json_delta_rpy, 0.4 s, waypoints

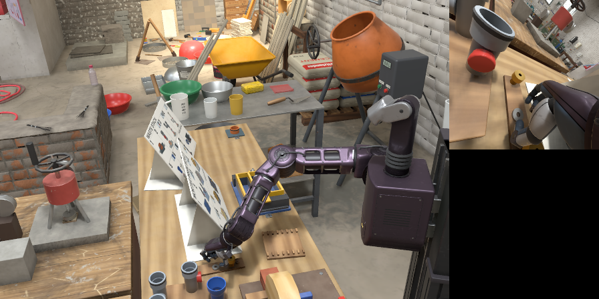R 572 68 24, 0 0 -100, 97 -26 0, 21, tips 14 16 90, 14 63 92, 6 36 62, -8 34 56, -18 33 50. Base. Camera 225 1069 1031, 24 -84 -48, -97 -25 -6

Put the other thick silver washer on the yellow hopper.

{"arm": {"position": {"x": -0.2, "y": 0.1, "z": -21.3}, "thumb": {"thumb_x": 0.2, "thumb_y": -0.6, "thumb_z": 0.4}, "middle": {"middle_x": 0.0, "middle_y": 0.1, "middle_z": -0.7}, "ring": {"ring_x": 0.0, "ring_y": 0.0, "ring_z": -0.4}, "little": {"little_x": 0.3, "little_y": 0.0, "little_z": 0.1}}, "base": {"forward": 0.0, "left": 0.1, "turn_left": 0.0}}
